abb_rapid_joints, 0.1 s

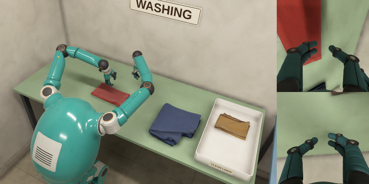R joints 128 47 -72 65 88 -95 -41, 671 -118 126, 20 -3 -98, 5 100 -2, 26, tips 0 -22 145, 12 21 146, -12 21 146. L joints 148 56 -96 112 -90 75 83, 534 47 119, 43 0 -90, 90 -7 43, 30, tips 0 24 146, 12 -23 147, -12 -23 147. Torso joints 317. Base. Camera -669 -806 1297, 67 35 -66, 49 -87 3
T_ROB_R: MoveAbsJ [128.3,46.9,-71.9,65.0,87.5,-95.4,-40.8], vmax, fine, tool0;
T_ROB_R: g_MoveTo 26.5;
T_ROB_R: Set_thumb [0.0,-22.2,145.3];
T_ROB_R: Set_index [11.5,21.2,146.0];
T_ROB_R: Set_middle [-11.5,21.4,146.3];
T_ROB_L: MoveAbsJ [148.3,55.6,-96.2,111.8,-89.7,75.3,83.4], vmax, fine, tool0;
T_ROB_L: g_MoveTo 30.3;
T_ROB_L: Set_thumb [0.0,24.4,145.6];
T_ROB_L: Set_index [11.5,-22.9,146.8];
T_ROB_L: Set_middle [-11.5,-23.0,146.8];
Set_torso [316.7];
Set_base [0.0,0.0,0.0];

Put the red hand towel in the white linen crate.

T_ROB_R: MoveAbsJ [128.3,47.0,-71.9,65.1,87.5,-95.4,-40.7], vmax, fine, tool0;
T_ROB_R: g_MoveTo 26.6;
T_ROB_R: Set_thumb [0.0,-22.3,145.2];
T_ROB_R: Set_index [11.5,22.0,146.1];
T_ROB_R: Set_middle [-11.5,21.3,146.3];
T_ROB_L: g_MoveTo 30.5;
T_ROB_L: Set_index [11.5,-22.7,146.9];
T_ROB_L: Set_middle [-11.5,-23.6,146.3];
Set_base [-0.3,9.3,-0.1];
